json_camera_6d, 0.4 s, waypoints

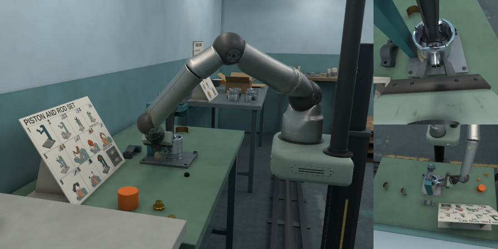R -87 94 1365, 20 44 88, 96 8 -26, 37. Camera 1269, 1 -97 -24
{"arm": {"position": [-0.087, 0.094, 1.365], "rotation": [0.179, -0.896, 0.406, 0.964, 0.077, -0.256], "gripper": 0.037}}

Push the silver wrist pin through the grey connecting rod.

{"arm": {"position": [-0.087, 0.094, 1.362], "rotation": [0.181, -0.896, 0.406, 0.963, 0.078, -0.257], "gripper": 0.046}}
